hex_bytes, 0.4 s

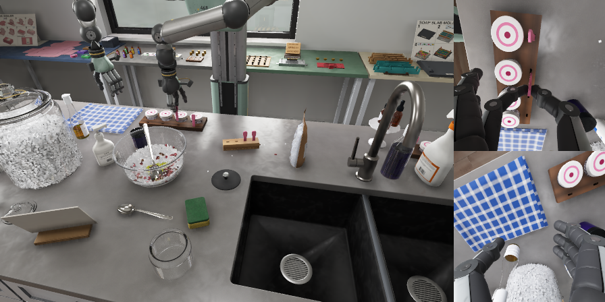R -536 501 1105, 0 100 -1, 87 -1 -48, 78, tips 0 -50 145, 23 46 147, 0 46 147, -23 47 147. L -248 580 1064, 1 100 -1, -19 -1 -98, 0, tips 0 10 145, 23 -78 145, 0 -7 146, -23 -87 141. Base. Camera 1597, -2 62 79, 100 3 0

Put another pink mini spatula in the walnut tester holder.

8007FB80180080080060C8008008008008008008008008008008008008087FB806800800800FFF800800800800800800800800800800800800800800800
